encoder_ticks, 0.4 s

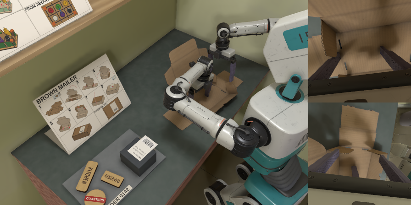R joints 113 21 -116 77 -58 86 -49, 493 -127 100, -16 -1 -99, -98 -12 16, 128. L joints 93 17 -97 88 -88 83 -102, 470 40 15, 1 0 -100, 13 -99 0, 126. Torso joints 270. Base. Camera -247 830 1130, 56 -39 -74, -58 -82 0
3337,2282,723,2921,1390,3022,1485,128,3102,2245,939,3053,1051,2996,891,126,270,0,0,2048

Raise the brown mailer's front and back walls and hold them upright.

3362,2350,705,3099,1335,2932,1580,128,3087,2246,929,3048,1041,2982,887,128,269,0,0,2048
